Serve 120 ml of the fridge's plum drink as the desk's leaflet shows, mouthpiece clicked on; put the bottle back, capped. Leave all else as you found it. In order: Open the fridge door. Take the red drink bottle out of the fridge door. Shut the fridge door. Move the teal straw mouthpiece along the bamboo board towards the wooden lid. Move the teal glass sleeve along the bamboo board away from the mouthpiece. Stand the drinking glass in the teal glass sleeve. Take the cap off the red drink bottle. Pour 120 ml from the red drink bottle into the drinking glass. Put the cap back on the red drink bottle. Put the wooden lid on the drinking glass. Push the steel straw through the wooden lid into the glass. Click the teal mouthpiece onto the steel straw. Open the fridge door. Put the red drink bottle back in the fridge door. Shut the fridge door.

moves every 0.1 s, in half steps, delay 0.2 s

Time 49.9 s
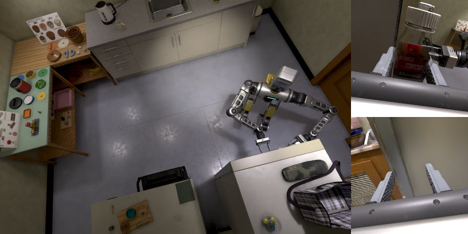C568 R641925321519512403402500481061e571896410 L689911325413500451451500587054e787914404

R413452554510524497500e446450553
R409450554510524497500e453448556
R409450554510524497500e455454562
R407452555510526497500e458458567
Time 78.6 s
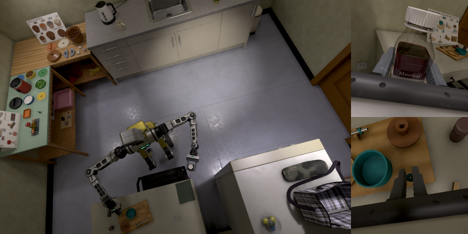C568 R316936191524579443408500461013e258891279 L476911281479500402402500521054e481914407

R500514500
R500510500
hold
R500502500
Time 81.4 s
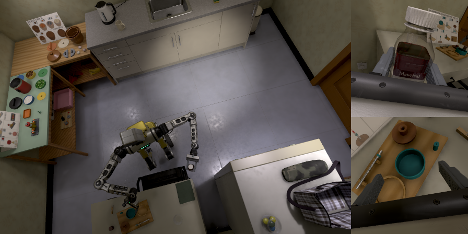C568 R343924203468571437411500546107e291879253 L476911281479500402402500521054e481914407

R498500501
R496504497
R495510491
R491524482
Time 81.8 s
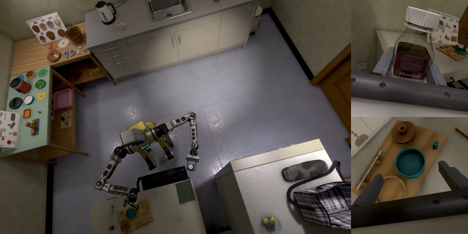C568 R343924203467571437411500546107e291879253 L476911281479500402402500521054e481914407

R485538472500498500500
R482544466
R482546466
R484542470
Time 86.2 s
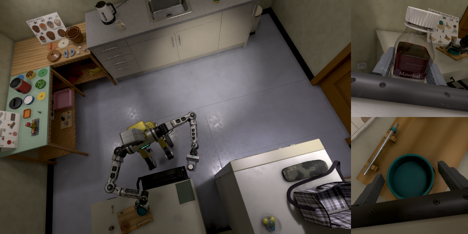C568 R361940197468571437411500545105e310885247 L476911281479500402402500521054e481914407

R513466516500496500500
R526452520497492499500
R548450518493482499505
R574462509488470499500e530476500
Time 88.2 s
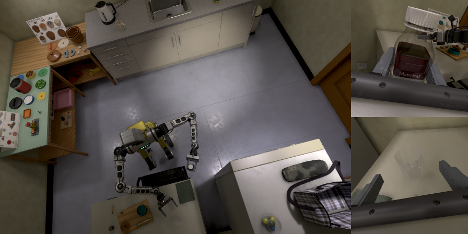C568 R433923200556536426420500439110e333883248 L476911281479500402402500521054e481914407

R510508488
R518516475
R530526462
R537532454501500497500
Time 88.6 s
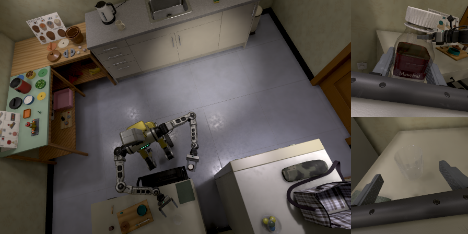C568 R434923198556536426420500440110e334884248 L476911281479500402402500521054e481914407

R539532453
R532528458
R527522466
R518516475
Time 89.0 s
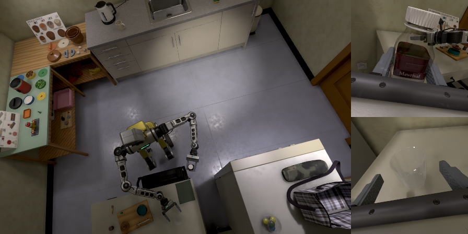C568 R441930189557536426420501440110e344890250 L476911281479500402402500521054e481914407

R511510483
R506506490
hold
hold
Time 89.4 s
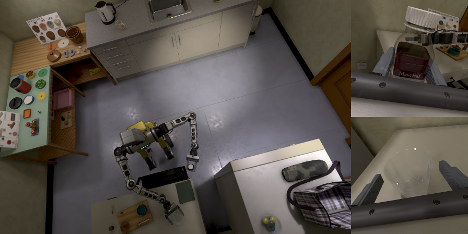C568 R446934183557536426420501439110e352895254 L476911281479500402402500521054e481914407

R500500500500500500460
R500500500500500500460
R500500500500500500460
R500500500500500500490
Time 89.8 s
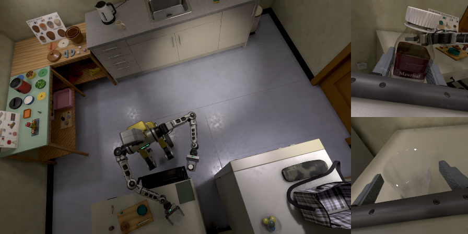C568 R446934183557536426420501440080e352895254 L476911281479500402402500521054e481914407

R498498501500500500490
R496488502500500500490
R492476502
R478454505
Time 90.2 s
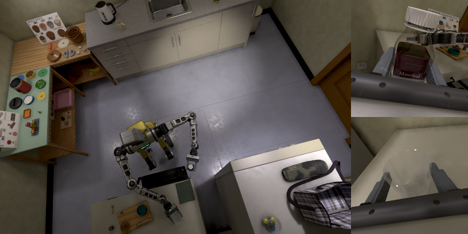C568 R446934183557536426420501439074e352895254 L476911281479500402402500521054e481914407

R458442511
R434448516
R414462522
R401478527
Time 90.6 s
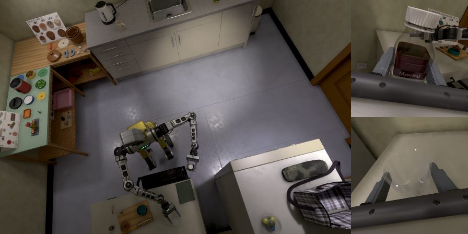C568 R441926184557536426420501440074e345888250 L476911281479500402402500521054e481914407

R395486528
R393492529e390486501
R393494529e395486510
R393494529
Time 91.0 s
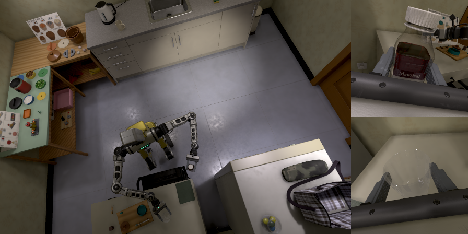C568 R418920190557536426420501440074e316882247 L476911281479500402402500521054e481914407

R392496527
R395496528
R399498528
R407500526
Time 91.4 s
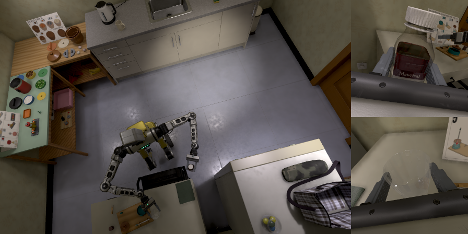C568 R398919195557536426420501440074e298881250 L476911281479500402402500521054e481914407

R419504522
R439504516
R460504510
R480502506
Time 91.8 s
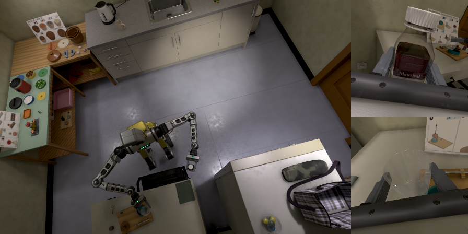C568 R378919201557536426420501440074e279883259 L476911281479500402402500521054e481914407

R494500501
hold
hold
R489500497
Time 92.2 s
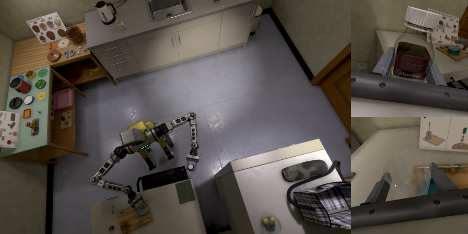C568 R373920202557536426420501439074e274885263 L476911281479500402402500521054e481914407

R478500493
R467504488
R460512485
R466522486
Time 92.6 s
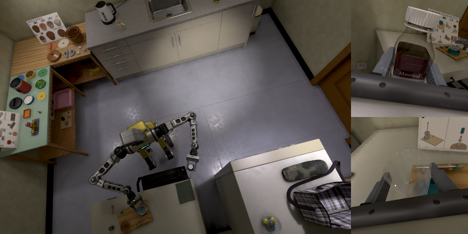C568 R370920201557536426420501440074e272885264 L476911281479500402402500521054e481914407

R477532491
R489532497
R496528500
R500518500
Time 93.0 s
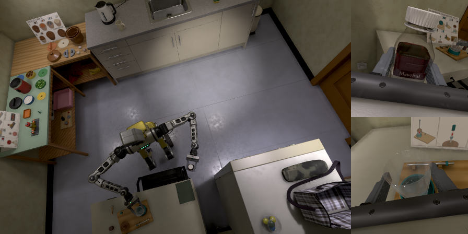C568 R363926198557536426420501439074e268889267 L476911281479500402402500521054e481914407

R500510500
hold
hold
R500500500
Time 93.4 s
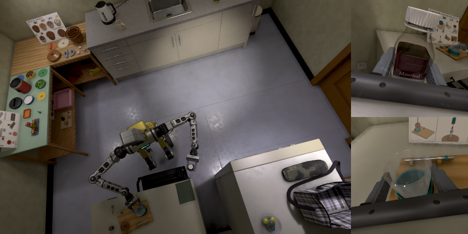C568 R363929198557536426420501439074e268889267 L476911281479500402402500521054e481914407

hold
R500500500500500500523
hold
hold
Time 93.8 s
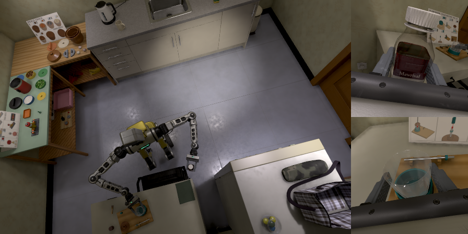C568 R363929198557536426420501439074e268890267 L476911281479500402402500521054e481914407

hold
R499498503
R497490506
R492476511 L497498499
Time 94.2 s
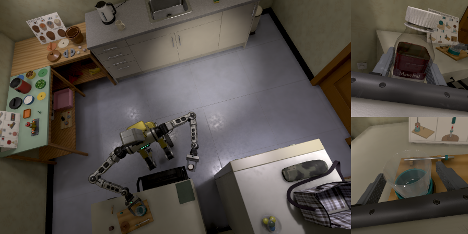C568 R363929198557536426420501439097e269890267 L476911281479500402402500521054e481914407

R487456518 L489498492496500497500
R484440526503502496500 L476500481494498492500
R489440531513508486500 L457500466488496486500
R500450530529514474500 L442500454484494479500
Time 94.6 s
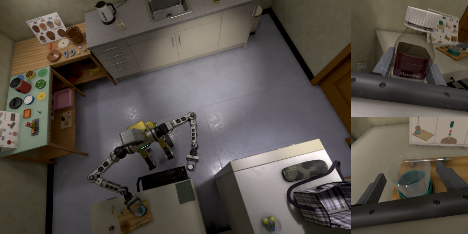C568 R362924201557536426420501440097e266889269 L475911280479499402402501521054e481914406

R514464527548524457500 L431500446481492476500
R524478528561532444460e514478488 L426500444481492476500
R532486531567536438500e516480483 L423500443480494474500
R533486528569540437500e523480479 L425500442480494474500
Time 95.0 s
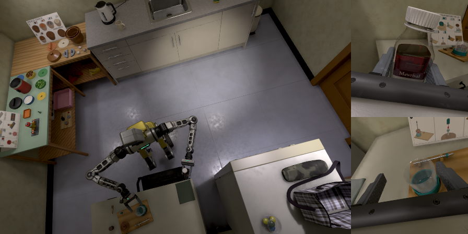C568 R362913208556542428417536456096e264886272 L461911269483490402403519515054e484921392

R534488527571542438500 L422502441480494474500
R534486527571546438500 L423502443483494475500
R534486530572548440500 L427502446492494475500
R534486530573548442500 L432504447500496475500
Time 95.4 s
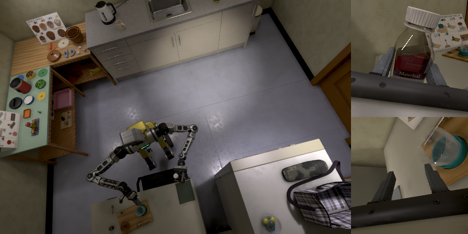C568 R369910214557551436440580511057e269882267 L445912256485478404408538506054e481932373

R533486528572550444500 L439506453509496475500
R534488530574552448500 L445508454517496476500
R534486530573554451500e527482482 L449510459521494476500
R534486530573556451500e526482484 L454510463520496478500
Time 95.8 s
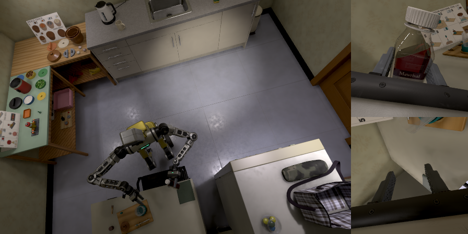C568 R376907220558559444483576563057e273880264 L433912247485481403415552503054e481930359

R534486530573558453500e532482483 L463506472516498483500
R534484530574560457500e532482483 L476504481510498488500
R534484530575560459500 L489500492
R534484530575562461500 L495500498502500499500
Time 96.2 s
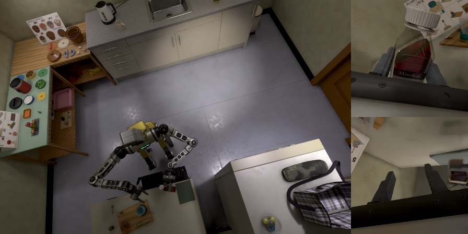C568 R384904227559567456543520588057e281876259 L422915238486498401424565509054e481920342

R534486530576564465500 L500498500
R535484532576564467500
R534486530576564469500e528484490
R534486530577566471500e528482492
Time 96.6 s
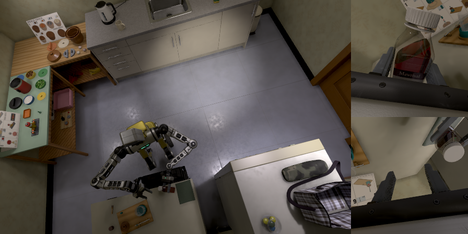C568 R391901234561573468575461553057e288873256 L421915237487500401425566510054e481919342

R534484530577568474500
R534482530576566476500
R533484528573564480500
R530486527569560485500
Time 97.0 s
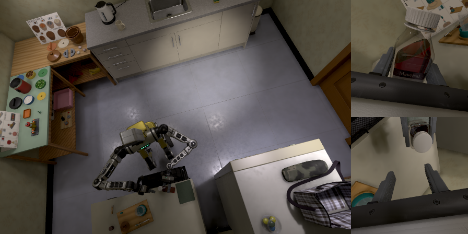C568 R398897240562576480573435482057e294870254 L421915237487500401425565510054e481920342

R523488522553546488500
R515492515534530491500
R507496505518514495500
hold
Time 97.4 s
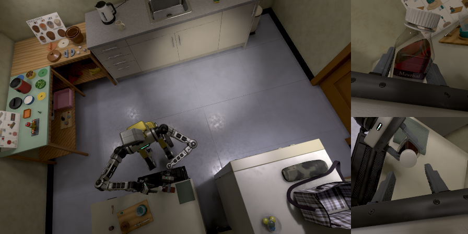C568 R404895245564576489552447433057e298868253 L422915237487500401425565510054e481920342

hold
hold
hold
hold
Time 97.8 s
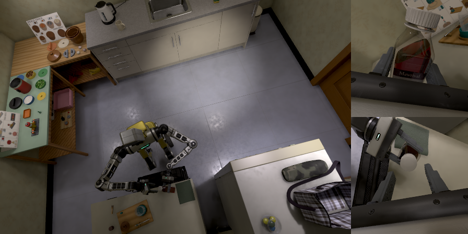C568 R405894246565576491546452426057e299869253 L421915237487500401425565510054e481920342

hold
hold
R505506502e503494501
R513514500
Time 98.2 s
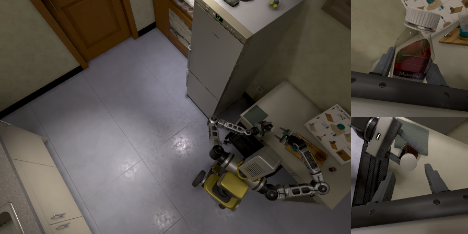C569 R698867354482576563548451573057e735842254 L699888373596500529522565428054e579893384

R491524521
R489532527 L502500500
R491532525
R493526520
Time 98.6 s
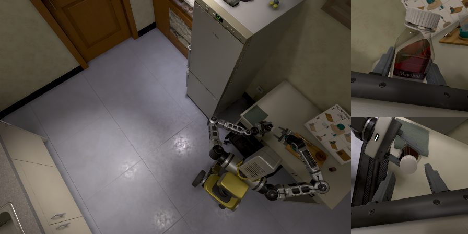C569 R696871357481576563548452573057e734842258 L699888373596500529522565428054e579893384

R495518514
R497510510
hold
hold
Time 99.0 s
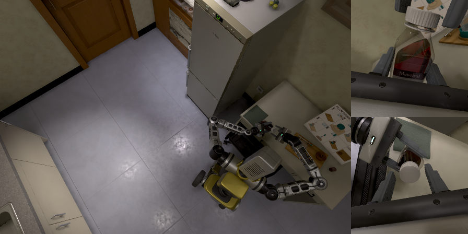C569 R695876361482576563548451573057e734843261 L699888373596500529522565428054e579893384

R500500498500500500460
R500500498500500500460
R500500500500500500460
R500500500500500500490
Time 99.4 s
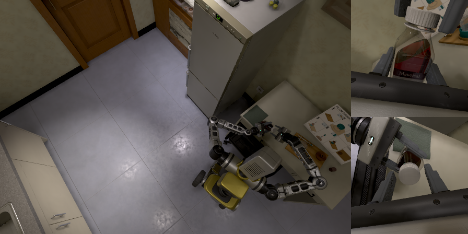C569 R695877362482576563548451573043e734843261 L699888373596500529522565428054e579893384

R500500500500498498490
R500500500503486488490
R500500500509470473500
R500500498512450457500 L500500498500504502500
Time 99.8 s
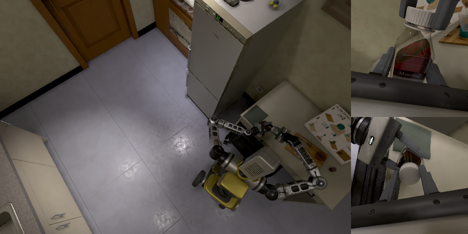C569 R695877362481576563547451573037e734844262 L699888373596499529523565428054e579893384

R500500498515434443500e500500500
R500498500518422435500
R500498500520416431500
R500498500520416429500
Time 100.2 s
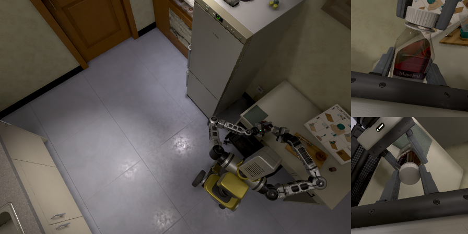C569 R695877361482576563507437578037e734844261 L699888373596499529522566428054e579893384

R500498500520416429500e502506500
R500498500520414429500
R500498502520414429500e500502502
R500498502520416431500
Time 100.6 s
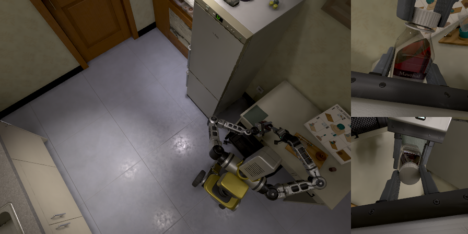C569 R695877361482576563425448541037e735846262 L699888373596500528522565427054e579893384

R500496500522416431500
R500498500522414429500 L500500498
R498496500522414429500e500502500
R498498500520416429500
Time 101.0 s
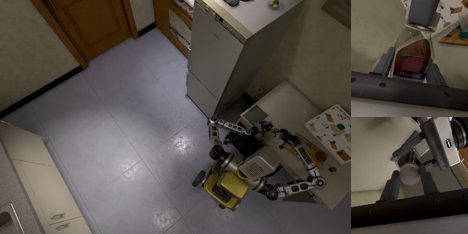C569 R695877361482576563402487487037e735847262 L699888373596500528522565427054e579893384

R498496500520414431500
R498498500520414431500
R498498500522414431500e500500500
R498498500522414431500
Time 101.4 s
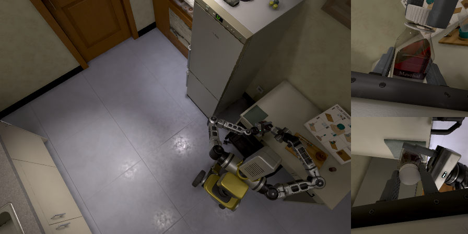C569 R695876361482576562436539434037e735849263 L699888373596500528522565427054e579893384

R498498500520414431500
R498498498520414429500
R496498498520414431500
R498498498520414431500e502502496
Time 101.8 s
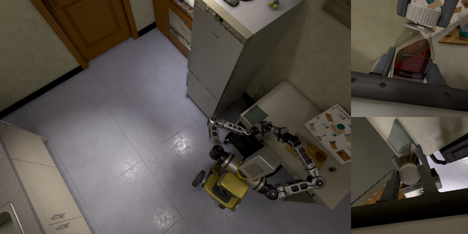C569 R695876361482576563513565425037e735849263 L699888373596500528521565427054e579893384

R498498500520414431500
R498498498520414431500
R498500498518418433500
R500500498515438449500
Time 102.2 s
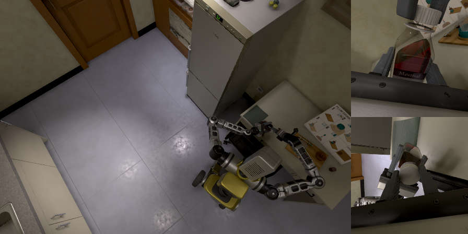C569 R695876361482576563581548466037e735850263 L699888373596500528521565428054e579893384

R500500500510462467500
R500498498505482486500e500494496
R500494494500494496500
R502492492
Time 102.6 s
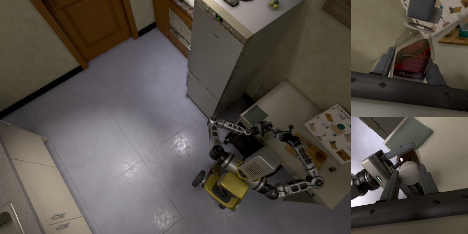C569 R695876361482575563598513512037e736852263 L699888373596500528521566428054e579893384

R504490492500500500500
hold
hold
R500500500
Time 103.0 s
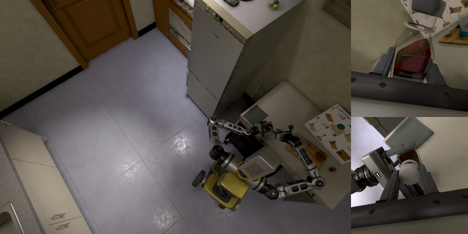C569 R696874360482575563598511515037e736850262 L699888373596500528521566428054e579893384

hold
R500498498
R503490490
R509480477 L502498500
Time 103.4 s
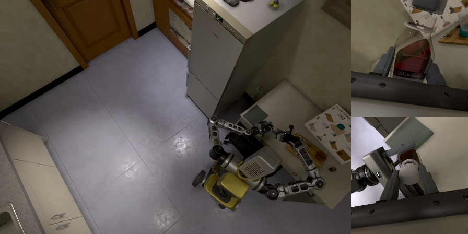C569 R696874359482576563598511515037e736850262 L699888373596500528521566428054e579893384

R522482463504504498500 L512498495
R537492450508508498500 L526498493
R555512443514510497500 L547498487502500500500
R565532440518514495500 L565498482
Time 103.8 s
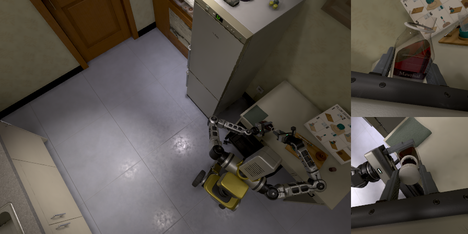C569 R699871354484574565599510513037e737851253 L701888373596500528521566428054e582893384

R569544440520516495500 L575498478502502502500
R571546440520516495500 L579498478504502502500
R571546440520516495500 L579498478504502502500
R571546440520516495500 L579498478
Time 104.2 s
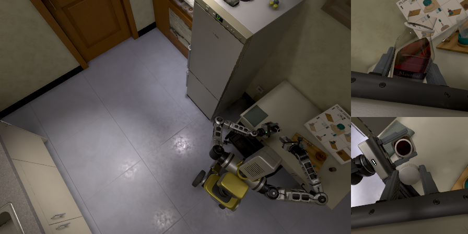C569 R711877342492566574600506505037e738858235 L713888369596500527521566428054e593893382

R571546440520516495500 L579496478504502502500
R571546440520516495500 L581498477
R571546440520516493500 L581498479
R571544438520516493500 L579498478502502500500
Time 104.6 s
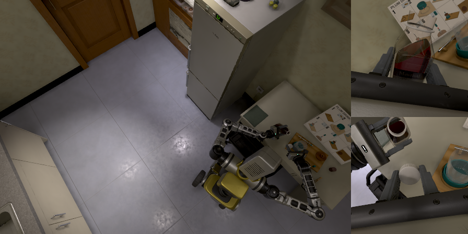C569 R729888328505553585600502492037e728865207 L733888364597500526519569430054e614891374

R569542440518514495500e457498446 L577498478504502502500
R563540446518514495500e468498460 L575498480506502502500
R550530459514512497500e477490477 L561500483508502502500
R530518472508508498500e487482489 L543498486510502503500
